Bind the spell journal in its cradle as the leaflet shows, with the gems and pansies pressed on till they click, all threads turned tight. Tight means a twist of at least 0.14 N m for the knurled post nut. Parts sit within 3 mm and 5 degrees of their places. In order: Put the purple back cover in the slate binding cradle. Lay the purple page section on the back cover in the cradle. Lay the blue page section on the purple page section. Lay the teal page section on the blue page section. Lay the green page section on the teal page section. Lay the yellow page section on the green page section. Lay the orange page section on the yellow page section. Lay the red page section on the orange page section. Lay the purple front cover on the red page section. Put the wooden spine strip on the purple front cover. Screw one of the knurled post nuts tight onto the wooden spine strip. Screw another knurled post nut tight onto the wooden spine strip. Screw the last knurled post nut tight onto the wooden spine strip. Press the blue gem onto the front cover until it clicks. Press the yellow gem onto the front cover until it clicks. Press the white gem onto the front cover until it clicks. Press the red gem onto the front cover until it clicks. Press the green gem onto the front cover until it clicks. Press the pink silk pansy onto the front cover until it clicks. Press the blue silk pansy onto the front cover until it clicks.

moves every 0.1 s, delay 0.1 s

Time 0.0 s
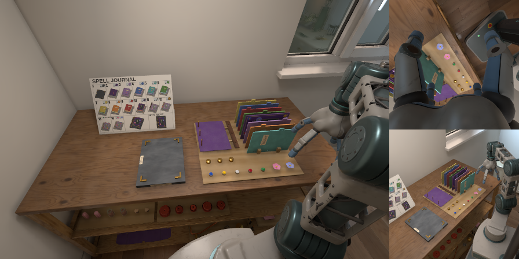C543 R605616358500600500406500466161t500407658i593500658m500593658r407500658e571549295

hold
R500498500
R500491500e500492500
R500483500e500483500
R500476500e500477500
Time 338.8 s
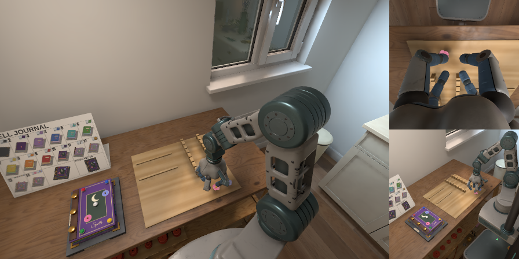C543 R520674358499600500407500538042t500469657i530500657m500531657r469500657e547552320

R513524506500497500500e498511514
R509520503500497500500e495509515
R506515502e496504511
R503509502501499500500e497503507
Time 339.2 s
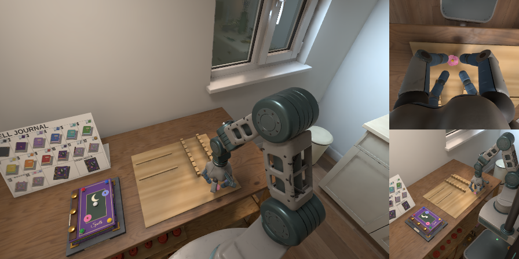C543 R526683360500600499406500533042t500469657i530500657m500531657r469500657e546557328

R502505501501499500500e499504503
hold
hold
hold
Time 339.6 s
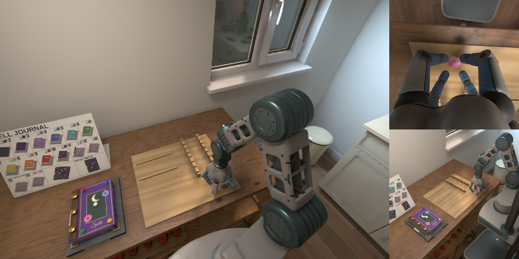C543 R526685360500600500405500533042t500469657i530500657m500531657r469500657e546558328

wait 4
R500508500
R500515500
R500515500
R500510500
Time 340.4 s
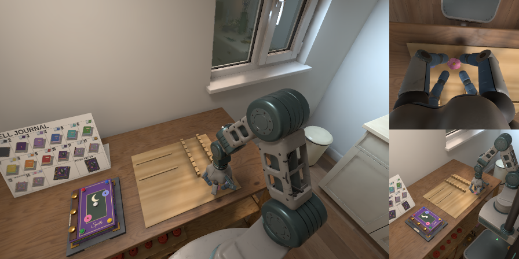C543 R526688360500600500405500533042t500469657i530500657m500531657r469500657e544559331

hold
hold
R500500500
Rt500505500i495500500m500496500r504500500
hold
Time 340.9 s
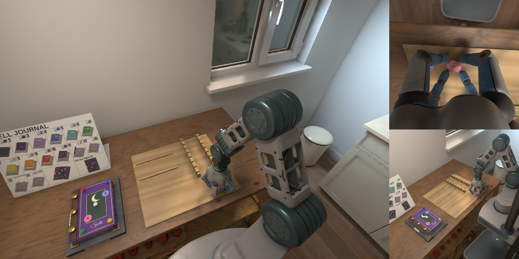C543 R526690360500600500405500533042t500469657i530500657m500531657r469500657e543561333

Rt500505500i495500500m500496500r504500500
Rt500505500i495500500m500496500r504500500
Rt500505500i495500500m500496500r504500500
Rt500501500i499500500m500501500r504500500
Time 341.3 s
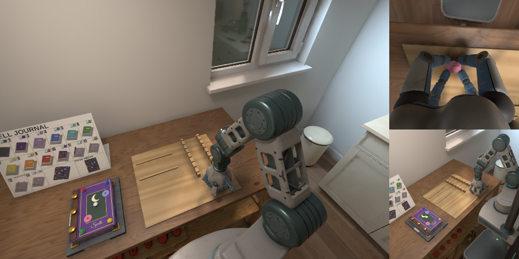C543 R526690360500600500405500533033t500475658i525500657m500527657r474500657e543561333

Rt500502499i497500499m500497499r503500499
Rt500503498i495500498m500495498r504500498
hold
hold
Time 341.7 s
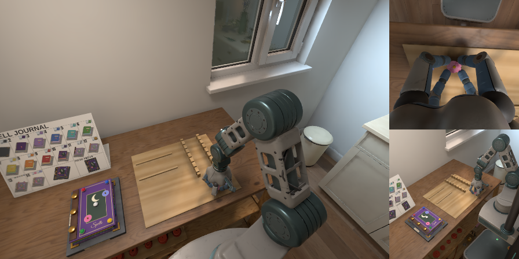C543 R526690360500600500405500533031t500476657i524500658m500526657r475500657e543561333

R500498500i495500498
R499493500
R496480499
R493468498
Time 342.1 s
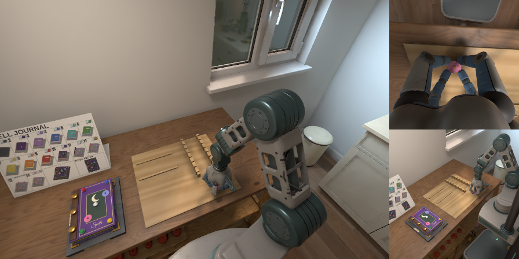C543 R526687360500600500405500533031t500476657i524500658m500526657r475500657e545559330

R491462497
R487463496
R475473493
R462485489
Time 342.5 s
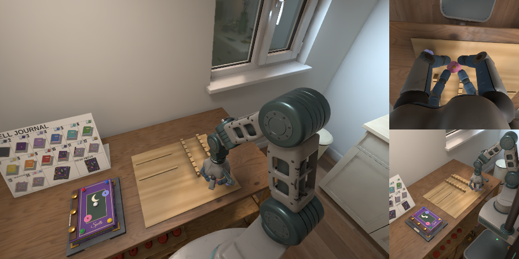C543 R520673358500600500405500533031t500476657i524500658m500526657r475500657e548553320

R452494487
R447498485
R446500484
R445500484
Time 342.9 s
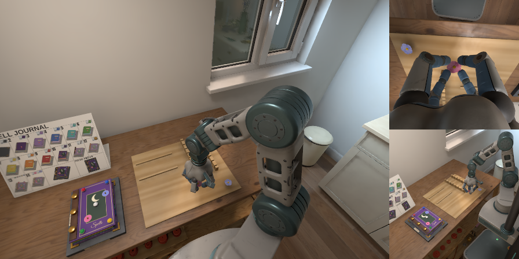C543 R502671353500600500405500533031t500476657i524500658m500526657r475500657e541553321

R445500484
R445500484e467508504
R446500484e467509503
R447500483e466509502
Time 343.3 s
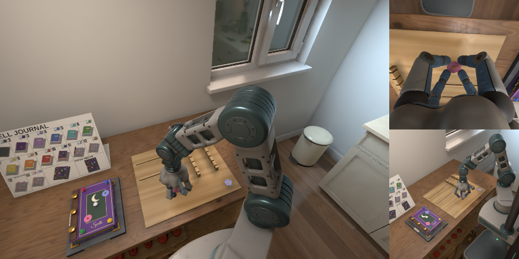C543 R479671346500600500406500533031t500476657i524500658m500526657r475500657e527555324

R446500484
R445500484
R446500484
R446500484
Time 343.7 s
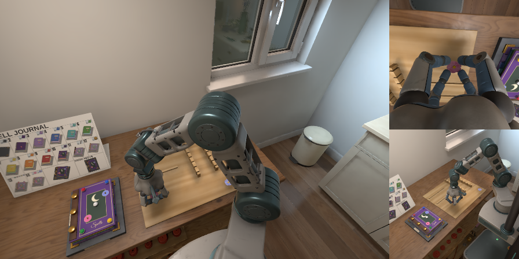C543 R456671340500600500405500533031t500476657i524500658m500526657r475500657e512559324

R446500484
R446500484
R446500484
R445500485
